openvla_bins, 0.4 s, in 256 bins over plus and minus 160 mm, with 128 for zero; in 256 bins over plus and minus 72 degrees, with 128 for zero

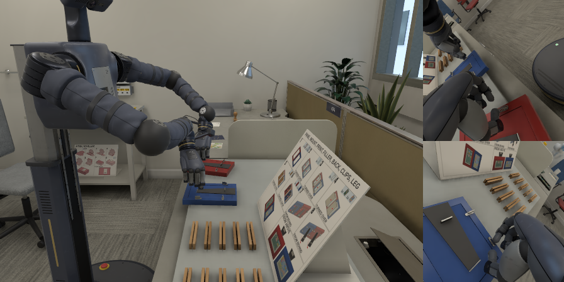R -48 163 1051, 1 96 29, 36 27 -89, 6, tips 17 32 106, 18 62 108, 6 43 74, -10 41 66, -21 39 60. L -56 97 1284, 1 96 29, 23 -28 93, 5, tips 18 -32 107, 18 -62 108, 7 -43 74, -10 -40 66, -22 -39 60. Base. Camera 541, -1 -96 -29

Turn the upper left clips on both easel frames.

126 135 111 128 157 137 16 128 128 128 128 128 128 128 128 128 128 128 128 128 128 128 128 128 128 128 128 128 14 128 128 128 128 128 128 128 128 128 128 128 128 128 128 128 128 128 128
